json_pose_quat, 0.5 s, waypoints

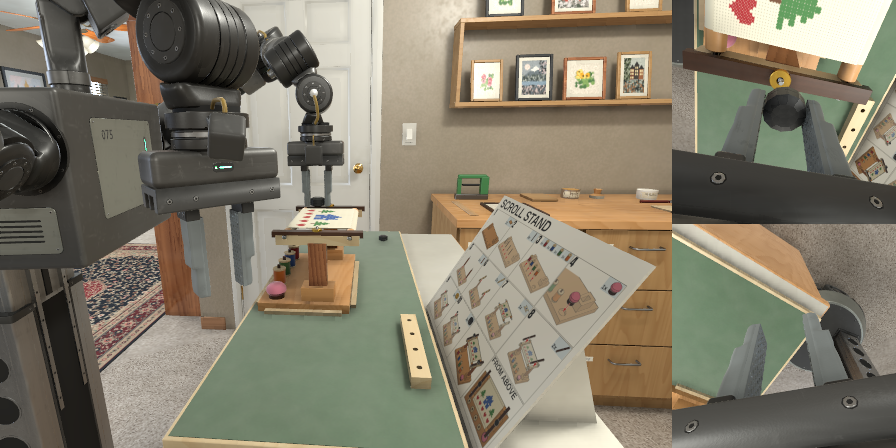R 400 -400 264, 0 0 -100, -81 -59 0, 31. L 494 26 260, 1 0 -100, 99 -14 1, 31. Base. Camera 493 -740 399, 5 97 -24, 100 -5 -1
{"right": {"position": [0.400, -0.400, 0.264], "rotation": [0.001, 0.892, -0.452, 0.002], "gripper": 0.031}, "left": {"position": [0.494, 0.026, 0.260], "rotation": [0.002, 0.757, 0.654, 0.002], "gripper": 0.031}, "base": [0.000, 0.000, 0.000]}

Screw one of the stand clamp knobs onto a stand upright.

{"left": {"position": [0.495, 0.023, 0.260], "gripper": 0.000}}
